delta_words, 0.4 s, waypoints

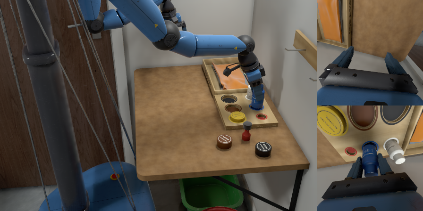R 358 780 1272, 31 95 2, -7 0 100, 45. L 47 688 1601, 18 98 1, -98 18 -7, 93. Base. Camera 862, -2 54 84, 100 4 0

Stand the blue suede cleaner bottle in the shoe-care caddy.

R down 1 away 1 tipaway 0 close 10 L right 0 B500500500
